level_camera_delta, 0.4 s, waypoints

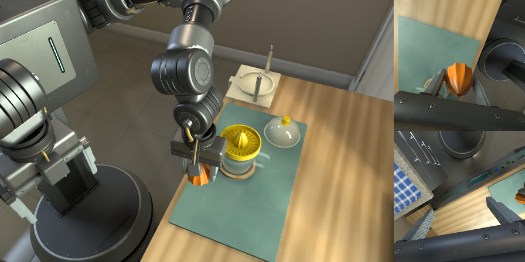R -229 456 266, 0 100 0, 63 0 77, 110. L 3 608 401, 0 100 0, -95 0 33, 57. Base. Camera 762, 0 76 66, 100 0 0

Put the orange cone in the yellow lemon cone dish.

R500500500 L565469571500492500490 B500500500
